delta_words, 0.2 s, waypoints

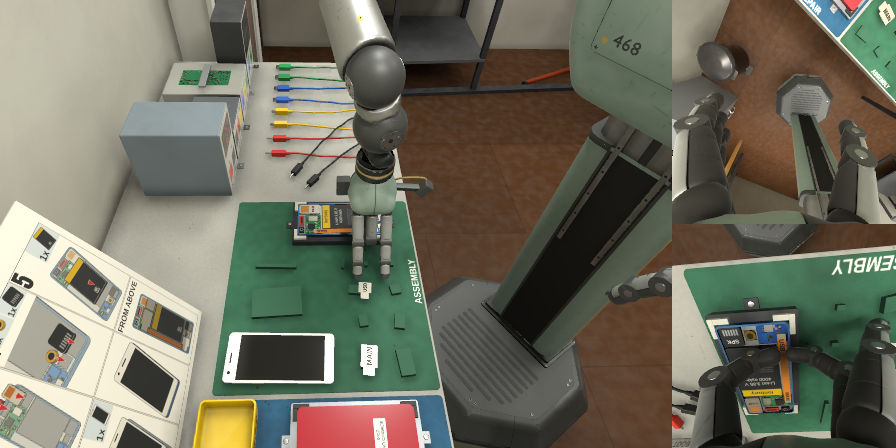R 73 606 497, 0 100 0, 4 0 -100, 3, tips 0 -12 129, 23 94 137, 0 9 130, -23 91 138. L 343 370 168, 0 100 0, -57 0 82, 126, tips 0 76 145, 23 -74 147, 0 -74 147, -23 -74 147. Base. Camera 625, 2 76 65, 100 -3 0

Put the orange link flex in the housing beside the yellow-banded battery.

R right 0 cw 1 open 1t500499500i500501500m500501500r500500500 L right 0 B500500500
